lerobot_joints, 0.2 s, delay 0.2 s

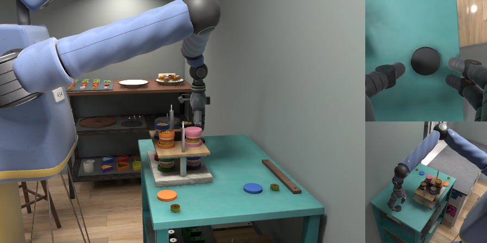R joints 110 -1 -109 97 -66 16 109, 665 236 52, 2 5 -100, 17 98 5, 66, tips 0 -45 172, 15 43 174, -15 43 174. Torso joints 615. Base. Camera 454 -1282 530, 9 96 -27, 100 -9 0
{"j1.pos": 110.3, "j2.pos": -1.0, "j3.pos": -108.7, "j4.pos": 97.0, "j5.pos": -65.9, "j6.pos": 16.4, "j7.pos": 108.8, "grip.pos": 43, "thumb_x.pos": 0.0, "thumb_y.pos": -45.1, "thumb_z.pos": 172.4, "index_x.pos": 15.2, "index_y.pos": 43.3, "index_z.pos": 173.6, "middle_x.pos": -15.2, "middle_y.pos": 43.5, "middle_z.pos": 173.6, "t1.pos": 614.6, "forward.pos": 0.0, "left.pos": 0.0, "turn_left.pos": 0.0}

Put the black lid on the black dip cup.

{"j1.pos": 108.2, "j2.pos": -1.3, "j3.pos": -109.7, "j4.pos": 96.8, "j5.pos": -65.2, "j6.pos": 14.2, "j7.pos": 108.7, "grip.pos": 42, "thumb_x.pos": 0.0, "thumb_y.pos": -43.5, "thumb_z.pos": 170.4, "index_x.pos": 15.2, "index_y.pos": 41.5, "index_z.pos": 170.6, "middle_x.pos": -15.2, "middle_y.pos": 41.5, "middle_z.pos": 170.6, "t1.pos": 614.7, "forward.pos": 0.0, "left.pos": -0.1, "turn_left.pos": 0.0}
